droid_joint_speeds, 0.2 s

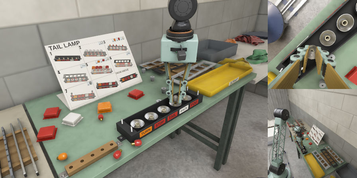R joints 2 21 129 -6 30 96, 581 -39 66, 0 -6 -100, 100 -4 0, 20. Torso joints 25. Base. Camera 606 619 444, 19 -86 -46, -98 -19 -5

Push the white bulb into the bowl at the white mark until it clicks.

[0.01, 0.04, 0.02, -0.01, -0.06, 0.01, 0.93, 0.000, 0.000, 0.000, 0.00]
